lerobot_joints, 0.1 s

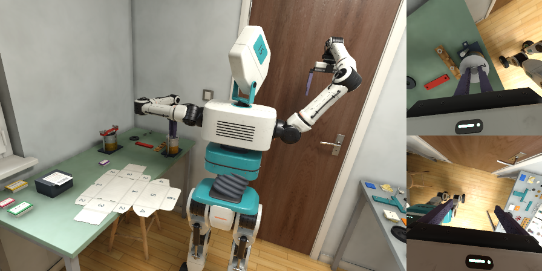R joints 1 146 20 74 -35 115 -172, 330 -385 1358, 0 0 -100, 0 -100 0, 128. L joints 56 85 -57 104 87 -90 -6, 382 477 937, 0 0 -100, -41 -91 0, 23. Torso joints 390. Base. Camera -1027 -95 1566, 90 22 -38, 27 -96 9
{"right_j1.pos": 0.7, "right_j2.pos": 145.7, "right_j3.pos": 20.4, "right_j4.pos": 74.3, "right_j5.pos": -35.3, "right_j6.pos": 115.0, "right_j7.pos": -172.0, "right_grip.pos": 100, "left_j1.pos": 56.2, "left_j2.pos": 85.2, "left_j3.pos": -57.5, "left_j4.pos": 103.7, "left_j5.pos": 87.0, "left_j6.pos": -89.7, "left_j7.pos": -6.5, "left_grip.pos": 18, "t1.pos": 390.1, "forward.pos": 0.0, "left.pos": 0.0, "turn_left.pos": 0.0}

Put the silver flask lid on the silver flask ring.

{"right_j1.pos": 0.7, "right_j2.pos": 145.6, "right_j3.pos": 20.4, "right_j4.pos": 74.3, "right_j5.pos": -35.3, "right_j6.pos": 115.0, "right_j7.pos": -172.0, "right_grip.pos": 100, "left_j1.pos": 55.9, "left_j2.pos": 85.3, "left_j3.pos": -57.7, "left_j4.pos": 103.7, "left_j5.pos": 87.0, "left_j6.pos": -89.2, "left_j7.pos": -6.5, "left_grip.pos": 27, "t1.pos": 390.2, "forward.pos": 0.0, "left.pos": 0.0, "turn_left.pos": 0.0}
